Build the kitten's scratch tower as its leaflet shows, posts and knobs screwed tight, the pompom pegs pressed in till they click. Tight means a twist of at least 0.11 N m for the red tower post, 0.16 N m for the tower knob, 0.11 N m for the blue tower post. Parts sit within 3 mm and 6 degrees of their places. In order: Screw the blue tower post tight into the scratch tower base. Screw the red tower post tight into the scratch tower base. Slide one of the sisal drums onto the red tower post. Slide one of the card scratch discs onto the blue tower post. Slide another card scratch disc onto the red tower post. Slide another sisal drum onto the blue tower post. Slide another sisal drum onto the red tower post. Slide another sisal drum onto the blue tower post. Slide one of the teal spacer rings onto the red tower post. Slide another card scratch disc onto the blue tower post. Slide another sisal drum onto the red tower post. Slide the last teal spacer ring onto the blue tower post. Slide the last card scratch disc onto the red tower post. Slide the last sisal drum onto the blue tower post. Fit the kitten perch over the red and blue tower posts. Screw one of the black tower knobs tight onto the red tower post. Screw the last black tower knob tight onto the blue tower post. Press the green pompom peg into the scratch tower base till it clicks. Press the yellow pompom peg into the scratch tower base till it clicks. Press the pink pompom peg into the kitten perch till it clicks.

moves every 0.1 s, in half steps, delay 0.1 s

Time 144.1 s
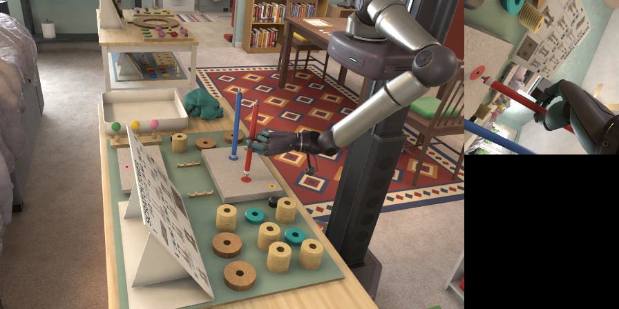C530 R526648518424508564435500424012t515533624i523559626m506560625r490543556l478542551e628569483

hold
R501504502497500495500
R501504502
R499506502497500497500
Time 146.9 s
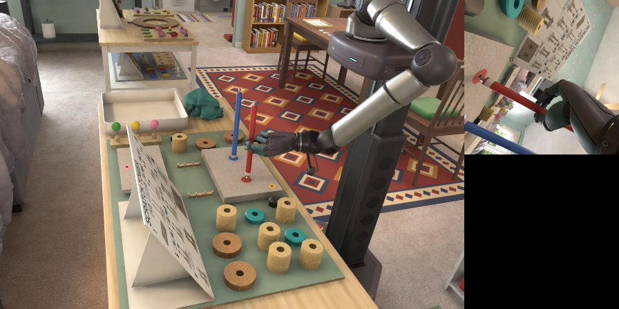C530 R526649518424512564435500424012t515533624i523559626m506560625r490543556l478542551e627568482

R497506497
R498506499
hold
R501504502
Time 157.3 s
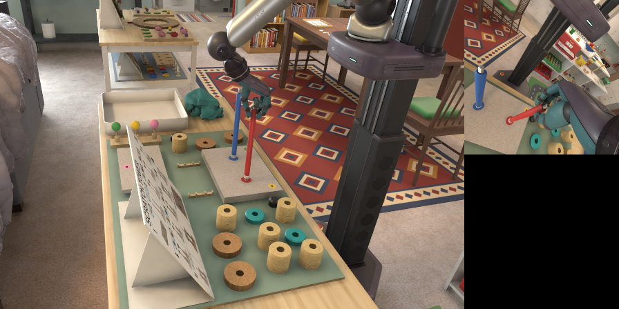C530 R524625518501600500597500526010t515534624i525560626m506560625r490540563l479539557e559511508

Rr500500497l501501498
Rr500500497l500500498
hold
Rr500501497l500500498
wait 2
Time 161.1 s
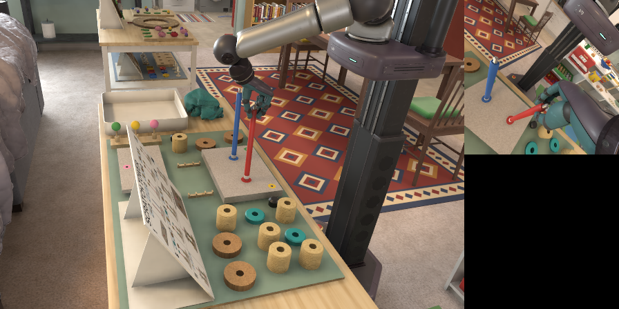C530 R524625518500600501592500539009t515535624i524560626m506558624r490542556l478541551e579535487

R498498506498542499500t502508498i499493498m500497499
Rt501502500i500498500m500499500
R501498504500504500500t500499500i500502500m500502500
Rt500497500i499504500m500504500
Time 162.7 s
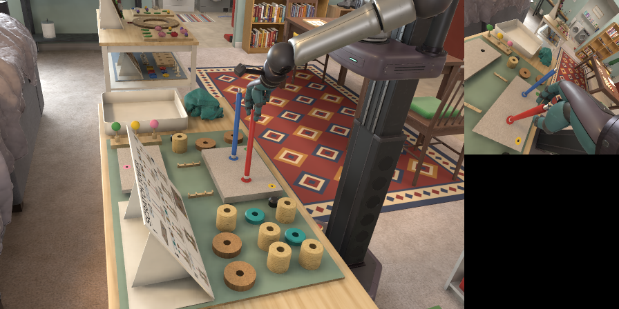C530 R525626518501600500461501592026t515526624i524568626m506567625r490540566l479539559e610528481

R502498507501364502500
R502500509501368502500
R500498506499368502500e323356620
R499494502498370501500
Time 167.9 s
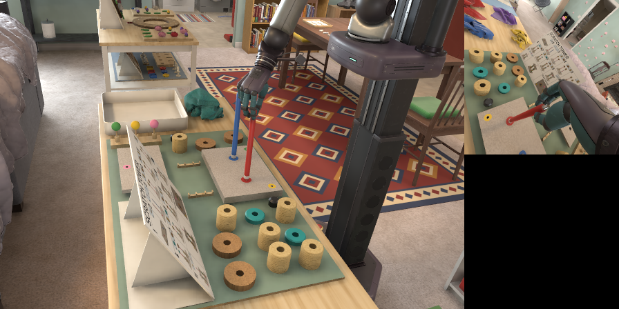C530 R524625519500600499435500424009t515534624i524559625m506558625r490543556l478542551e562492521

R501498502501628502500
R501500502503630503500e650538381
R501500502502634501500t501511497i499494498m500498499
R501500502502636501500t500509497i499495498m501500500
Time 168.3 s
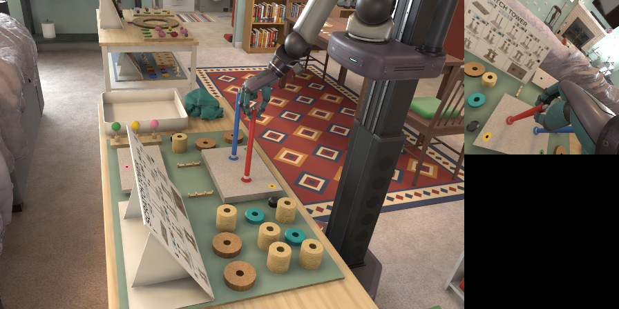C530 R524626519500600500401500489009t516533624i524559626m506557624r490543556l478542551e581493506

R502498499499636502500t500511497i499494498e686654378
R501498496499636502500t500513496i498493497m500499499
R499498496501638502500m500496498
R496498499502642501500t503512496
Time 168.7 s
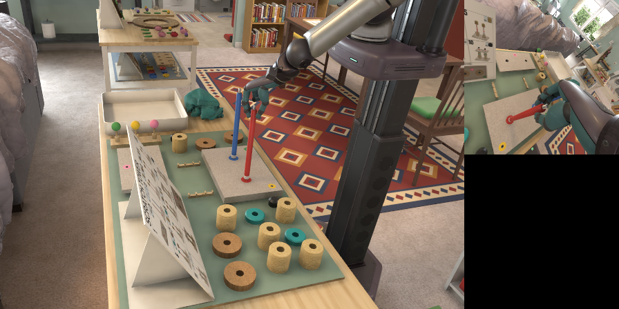C530 R525626519501600499424501564010t513534624i524559626m506558624r490543556l478542551e610514486

R496498499502644501500t504512497
R496498501502644501500
R496498501502644499500
R495498503501644498500e369530519
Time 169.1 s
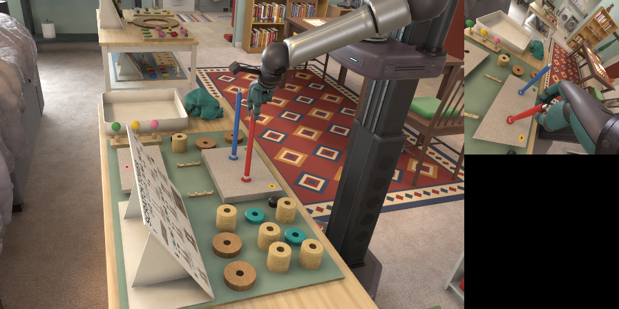C530 R525626518499600499498501600009t513534624i524560625m507558624r490543556l478542551e606532481

R497498505501644498500t505511496m499494497
R497498505501644498500
R498498508501644498500e385498544
R498498508499632498500e401492544
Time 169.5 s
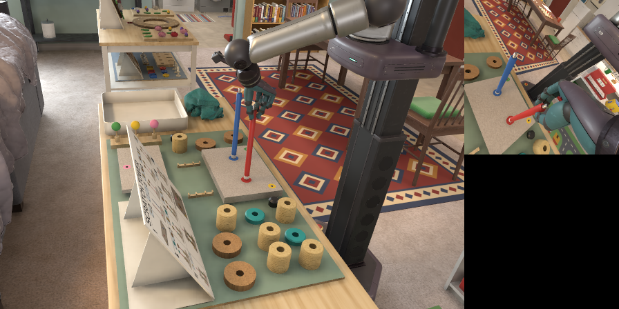C530 R525626518500600500574500567009t514535623i524560625m506557624r490543556l478542551e584536485

R498498508498592499500
Rt503508498i499494498m500497499
R500498506500516500500t501502500i500498500m500499500
Rt500499500i500501500m500501500
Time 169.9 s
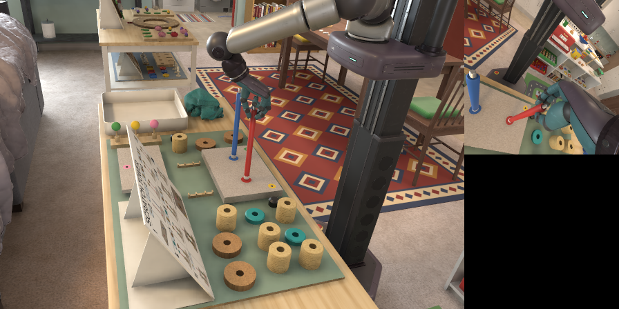C530 R524626518500600500599500513009t514534623i524560625m506556624r490543556l478542551e572534490

Rt500497500i500504500m500504500
R500498506500488500500t500495500i500506500m500507500
R501498504500446500500t501493500i500506500m500509501r500499502l500499501
R501498502500402500500t501496500m501509501r500498506l501498505e565514468
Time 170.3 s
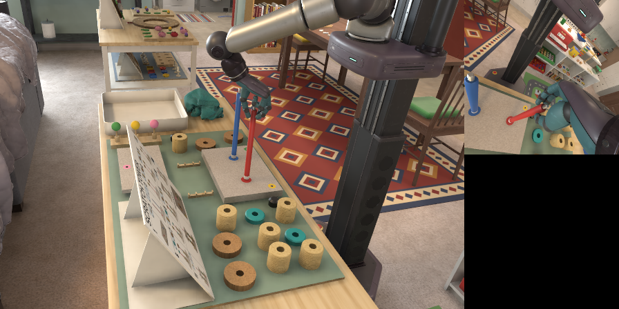C530 R524626518501600500599499512016t514531624i524564626m506560624r490543556l478542551e572534490

R502500501500370500500m501504501r500498504l500498504
R502500501500358500500r500498506l501499506
R504498501500354500500r500499505e624498463
R501498502500354500500l501500504
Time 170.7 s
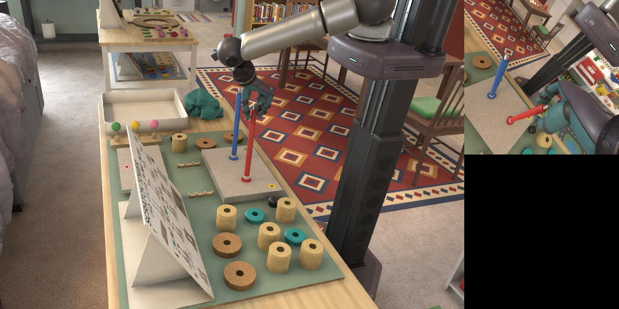C530 R524626518500600500572500570026t514527624i524568626m507568625r490541561l478540555e584535485

R503498503502354501500l500500502
R501498502501354502500r500500501e624468492
R504498501501354502500r500500501
R503496503501356502500
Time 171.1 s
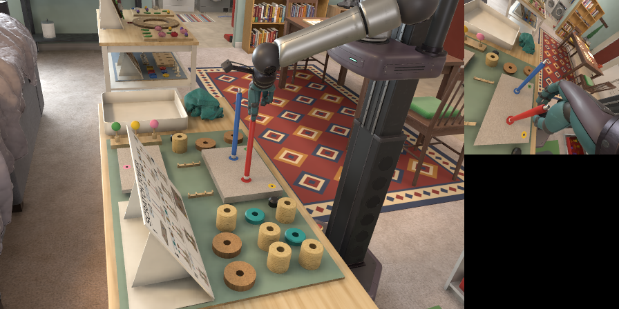C530 R524626518501600499494501600026t514527624i524568626m507567625r490540565l479539559e606532481

R503496505501360502500
R502498507501364502500
R502500507501366502500
R503498505501368502500e325352619
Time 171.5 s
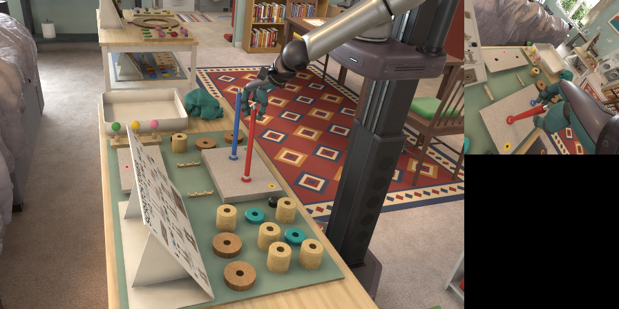C530 R525626519501600500422501563026t514527624i524568626m507567625r490540566l479539559e610515486

R502496501499368502500
R503494497498370501500e329426635
R504494493496372501500
R505496495494376498500e375476618
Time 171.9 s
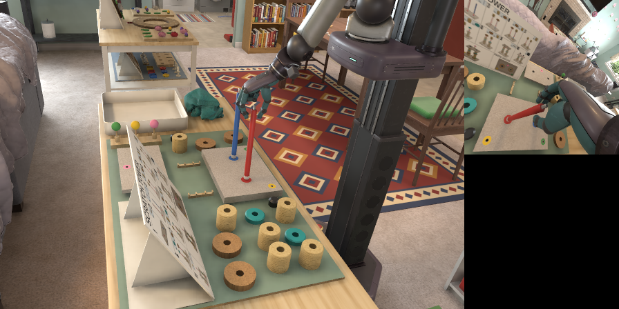C530 R524626520500600502400500491026t514527624i524568626m507567625r490540566l479539559e580493506

R505498497494378498500
R504498501497378497500e414500597
R503498503496378499500e434512567
R503498505498374499500e449524536
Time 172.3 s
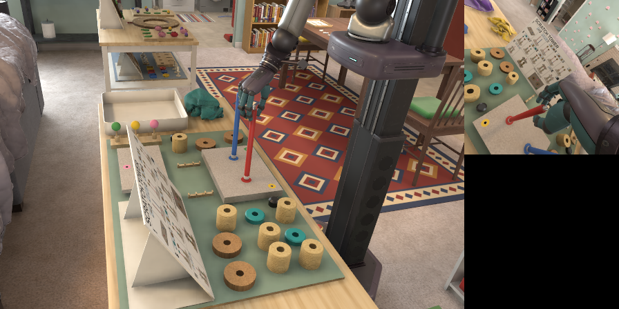C530 R524626518499600501432500427026t514527624i524568626m507567625r490540566l479539559e562491524

R503500505499366498500
R503500505501358498500
R502500507501356498500e467552483
R502500509501356498500
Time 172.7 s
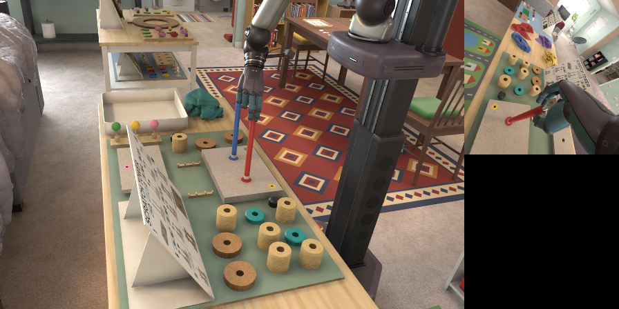C530 R524626518499600500503500400026t514527624i524568626m507567625r490540566l479539559e554495528

R502500507501356498500
R501498504501354498500e499558442
R501498502502354499500
R501498502502354499500
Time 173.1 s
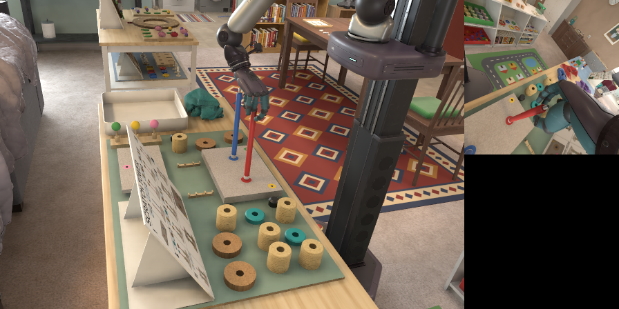C530 R524626518499600499577500436026t514527624i524568626m507567625r490540566l479539559e552503522

R502500501502356499500t501499501i500498500m500499500
R501500502502384499500t501509501i500494500m500490500e536528441
R499498502501430498500m500495500
Rt500505500i500494500m500495500
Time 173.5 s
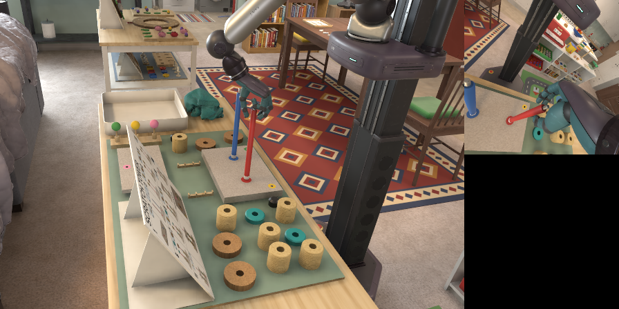C530 R524626518500600500599500513023t515527625i524566626m507565625r490540566l479539559e557509511

hold
Rt500506498i499497499m500497499r500500499
Rt501509497i499497498m499496498r500500497l500500497
Rt501507498i499499499
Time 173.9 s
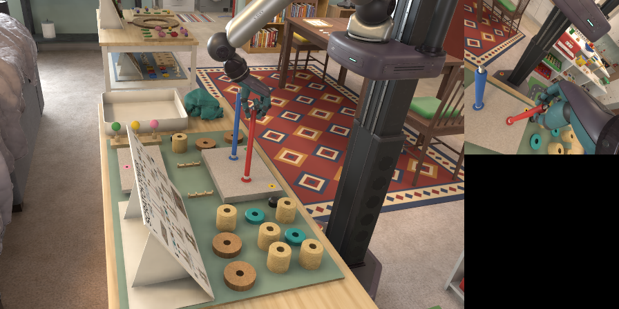C530 R524626518501600500597499525013t515533625i524560626m507561625r490540566l479539559e558510509

Rt501508498i499498499r500500497l501500497
R503498503t501509497i499497499m500496498r500500497l501501498
Rl501501498
Ri500496499r500500497l500501498
Rm500496499r500500497l500500498
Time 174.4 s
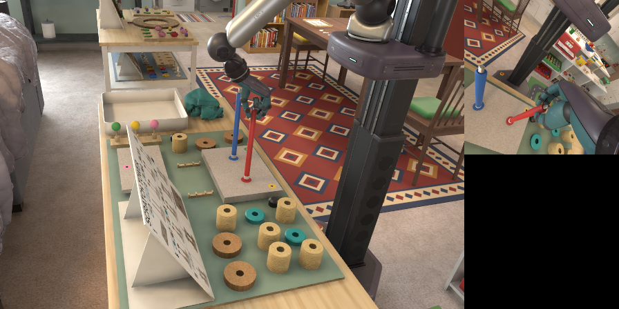C530 R524626518501600500597499525011t515534624i523560625m506560625r490540561l479540555e558511509

Rl500500498
Rt500509497i499497499r500501497l500501498
hold
hold
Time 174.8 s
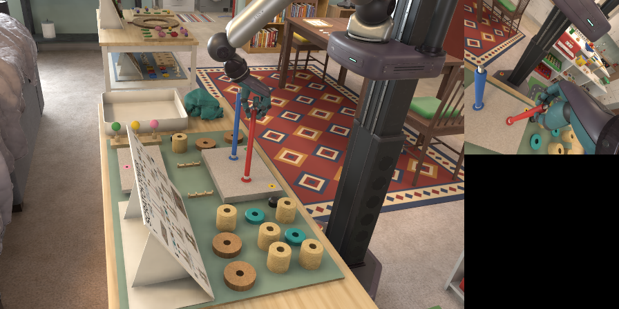C530 R524626518501600500597499525011t515534624i524559625m506559625r490541558l479541552e558510509

R501498502500530500500r499501499l500501499
R503498503500576500500
R503498503500616500500
R501498502500638500500t501511497m500496498r500502499
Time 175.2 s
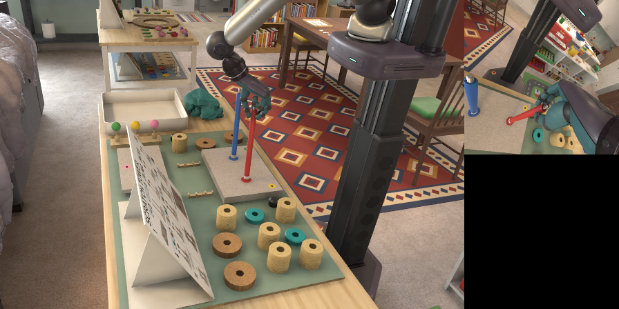C530 R524626518501600500600499501011t515533624i523559625m506559625r490542556l478542551e557510511

R501498502500644500500t501513497i500497499m500495498
R501498502500646500500t502514496i499496499m500494498
R501498502499644502500
R502498501499644502500
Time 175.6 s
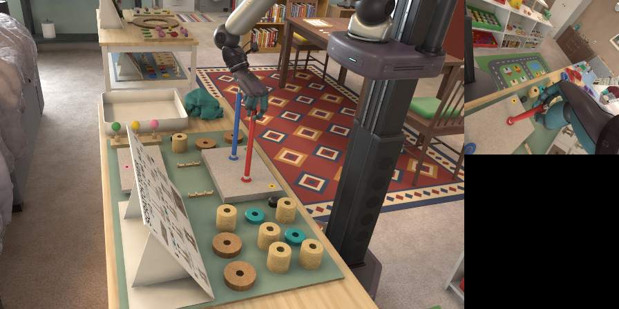C530 R524626519501600500567500426010t515534624i523559625m506559625r490543556l478542551e553505519

R502498501499646502500m500494497
R502498501499646502500
R502498501500642500500e536458504
R502498501500638500500
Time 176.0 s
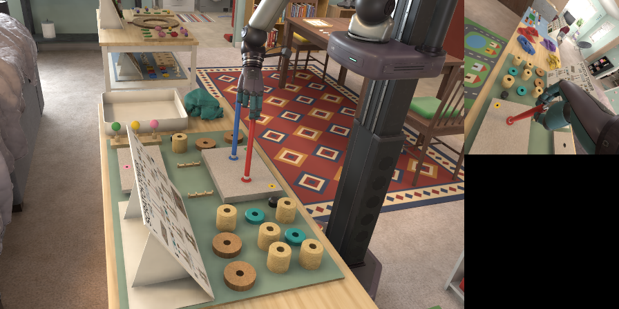C530 R524626518500600500488500401010t515534624i523559625m507559625r490543556l478542551e555497525

R501498502500634500500e559478458
R501498502501630502500
R501498502501628502500
R501498502501628502500e614510400
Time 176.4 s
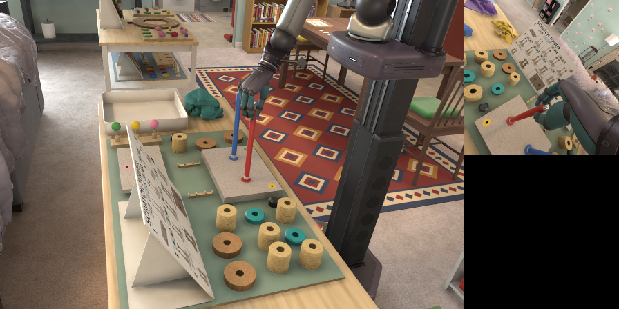C530 R525626518500600500421500438010t515533624i523559625m507559625r490543556l478542551e564492520

R501500504501630502500
R501500504502634501500
R501500504502636501500
R499500502500636500500t499514495m499496498e699640369
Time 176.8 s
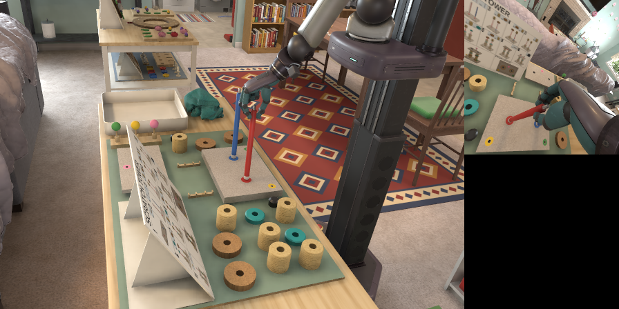C530 R525626519500600501401500510010t516533624i523559625m507558624r490543556l478542551e584495503

R501498498499634502500e672668391
R499498496499636502500m500499500
R499498498501638502500
R498498499502642501500
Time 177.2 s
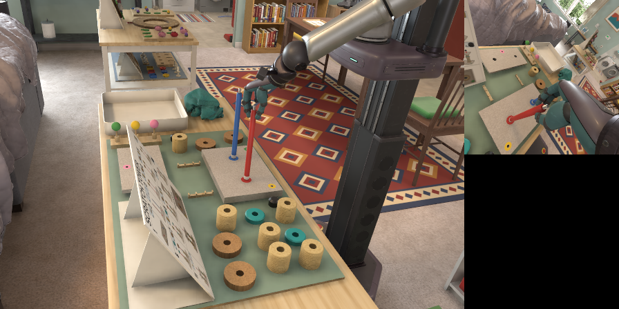C530 R525626519500600499439501579010t513534624i523560625m506557624r490543556l478542551e612518484

R498498501502644501500t504514496m500497499
R498498501502646499500
R497498503501646498500
R497498503501644498500e367520525
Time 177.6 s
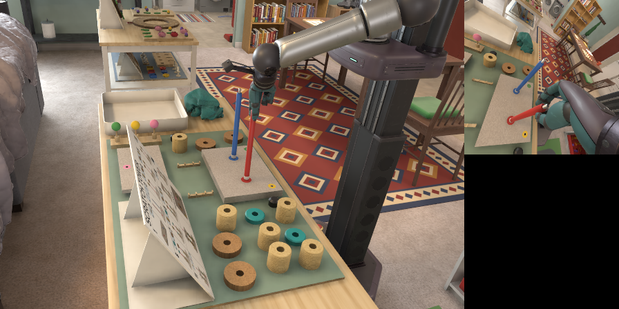C530 R525626518499600500519500598009t512535624i523560625m506558624r490543556l478542551e603534481

R499498504501644498500t505513496i499494498m500496498
R498498506501644498500e380506540
R500498506499644498500
R500498506499616498500
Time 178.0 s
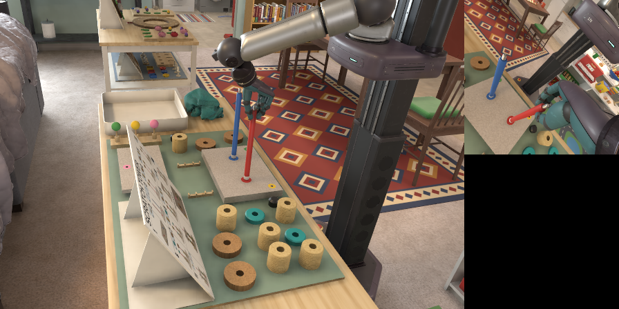C530 R524626518500600501586500551009t513535624i523560625m506559624r490543556l478542551e582536485

R501498504499570498500t505512497
Rt502506498i500497499m500498499
R503498505500508500500t500499500i500501500m500501500
Rt500498500i500502500m500503500
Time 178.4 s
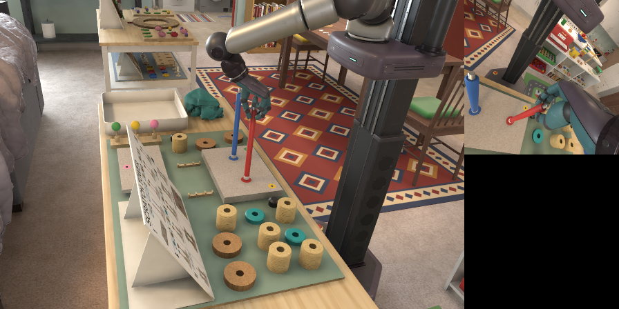C530 R524626518501600500599499512010t513534624i524561625m506559624r490543556l478542551e572534490

Rt500496500i500504500m500505500
R501498504498470499500t501493500i500506500m500507500r500498502l500499502e520510489
R501498502498424499500t502493500m500506501r500499504
R502500501500382500500t502496500r500498507l501498505e583518460
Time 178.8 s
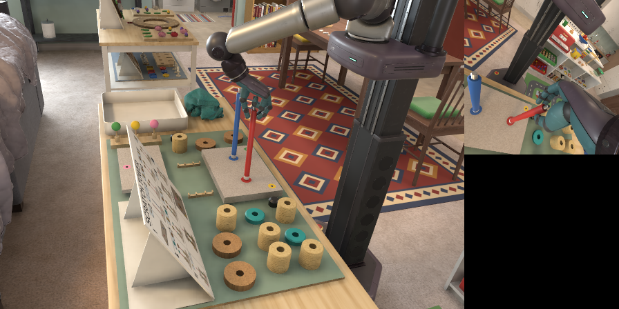C530 R524626519501600500598499520021t513529624i524566625m506565624r490542557l478542552e572534490

R502498499500362500500l501497504
R504498501502356501500r500500504l501498505e623504458
R501498502500354500500r500500502l500499504
R501498502502354501500r500500502l500500502e635488474
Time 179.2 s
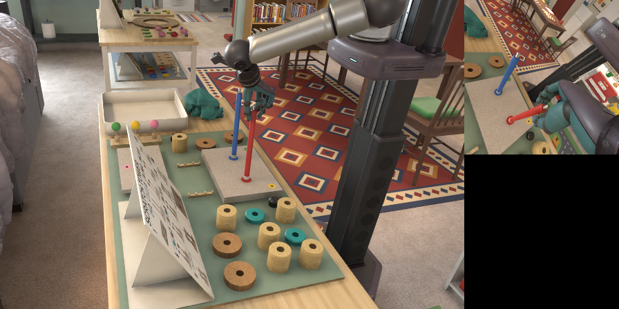C530 R524626518500600500555500583026t515526624i524567625m506567625r490541563l479539557e587536484

R501498502502354501500l500500502
R502496501501354502500r500500502
R502496501499354502500r500499501
R503498503501358502500r500499501
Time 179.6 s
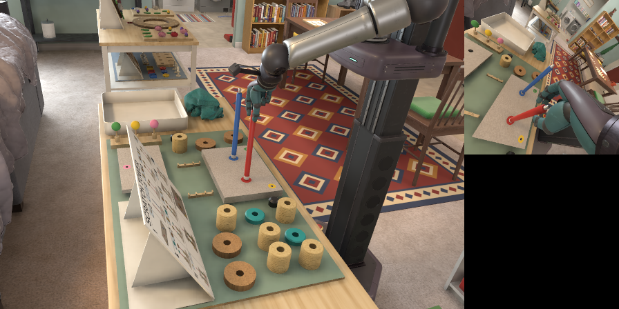C530 R524626518501600500473501596026t515526624i524567625m506567625r490541565l478539560e608531481

R503500505501362502500
R504500507501366502500
R502498507502370501500
R501496502499372502500e317366627
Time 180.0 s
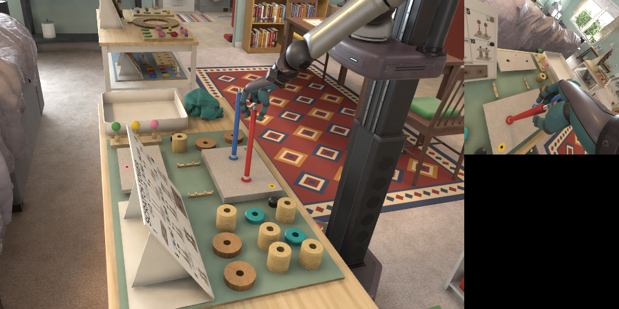C530 R525627519501600501411501546026t515526624i524567625m506567625r490540566l478539560e607512487

R501494496498374501500
R504494493496374501500
R504494493494374500500
R505496497494376498500e381482619
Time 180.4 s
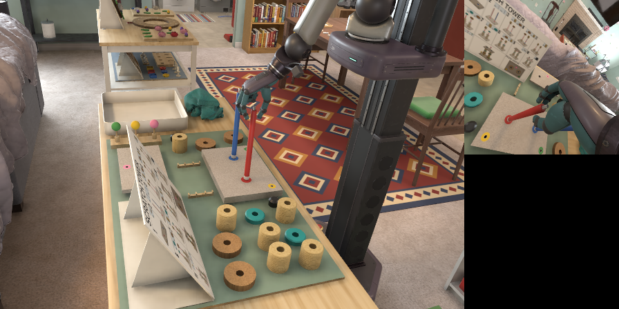C530 R524626519500600502403500474026t515526624i524567625m506567625r490540566l478539560e578493508

R504496501494378498500
R503498503496378499500
R501498502498378499500e442516555
R501498504498372499500e454528525
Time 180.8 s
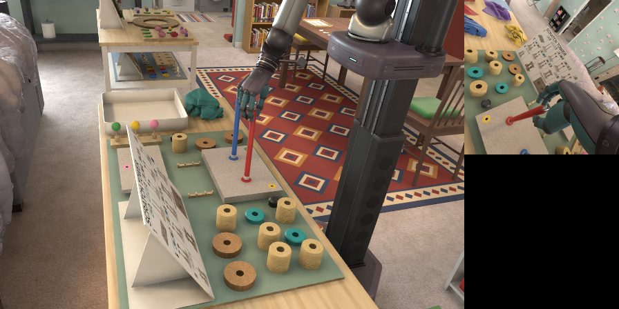C530 R524626518499600500445500417026t515526624i524567625m506567625r490540566l478539560e560491526

R503500505499364498500
R503500505501358498500
R502500507501356498500
R502500507501354498500
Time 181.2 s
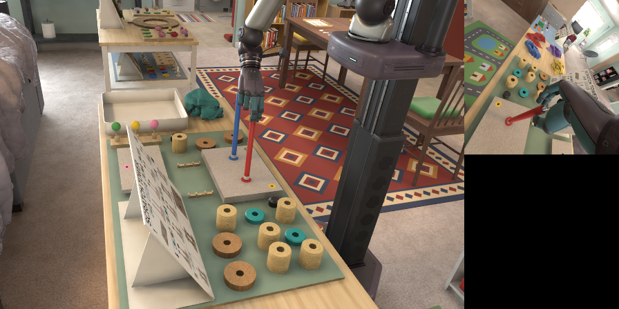C530 R524626518499600499521500402026t515526624i524567625m506567625r490540566l478539560e553496529

R502500507501354498500e494558445
R500500506502354499500
R501498504502356499500
R501498502502356499500
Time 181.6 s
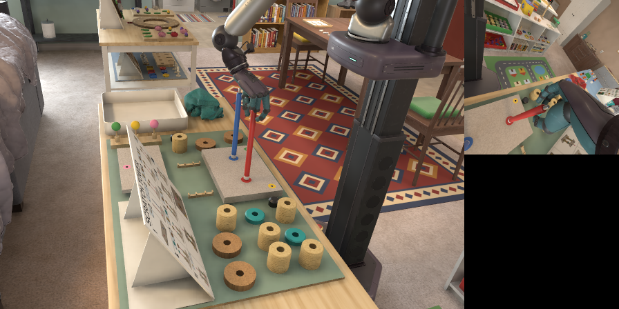C530 R525626518500600499588500453026t515526624i524567625m506567625r490540566l478539560e552505521

R499498502502364499500t500505500i500494500m500495500e539534432
R499498502502402501500t500502500i500498500m500499500
R500498500500448500500t501505499i500497499m500498499r500500499l500500499
Rt500503500i500495500m500495500r500501500
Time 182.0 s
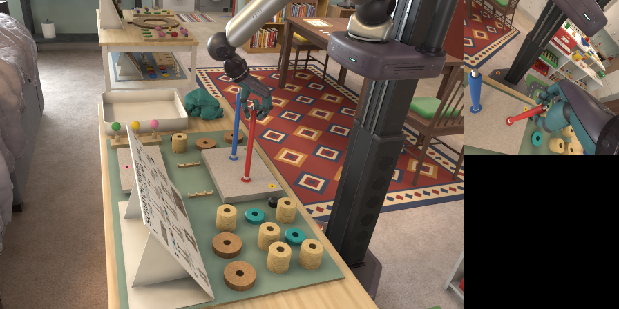C530 R525626518500600500598500522021t515529624i524564625m506565625r490540566l478539560e557510510

Ri500496500m500496500r500500501
Rm500496501r500500501l501500500
Rt500503500i500496500m500496500
hold
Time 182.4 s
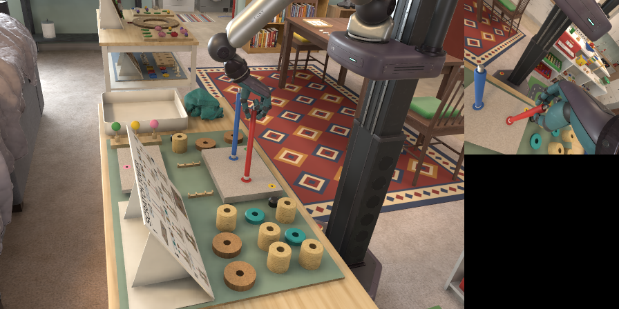C530 R524626518500600500597500525014t515532624i524561625m506561625r490540566l479539559e558510509

Rt500499500i499500500m500499500
Rt500505499i499498499m500498499r500500499
Rt501511497i499496498m500496498r500500497l500500498
Rt501514496i499493498m500494497
Rr500500497l501500497
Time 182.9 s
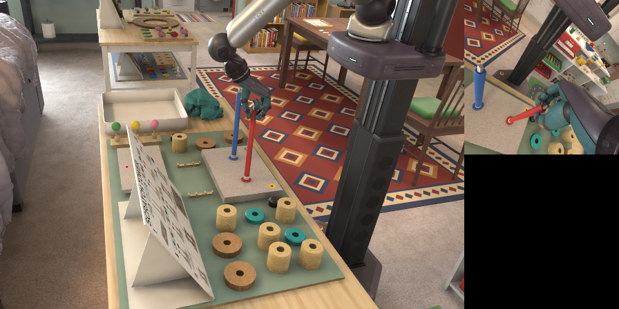C530 R524626518500600500597500525011t515533624i524560625m506559625r490540565l479539558e558510509

Rt501513496i499492497m499493497r500500497
Rr500500497l501501497
Rr500500497
Ri498493498m500495498r500500497l500500498
Rr500500497l500500498
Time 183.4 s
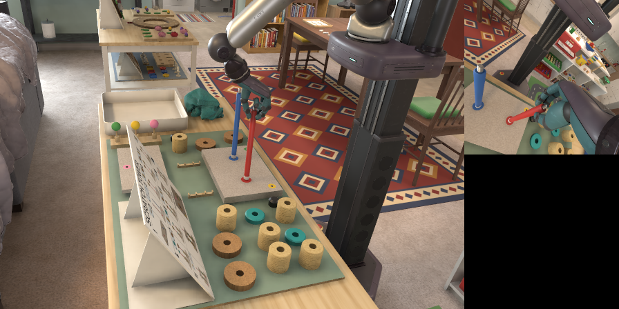C530 R524626518500600500597500525009t515534624i524559625m506557625r490540560l479540554e558510509

hold
hold
R501500504500546500500r500501498l500501499
R501500504500594500500
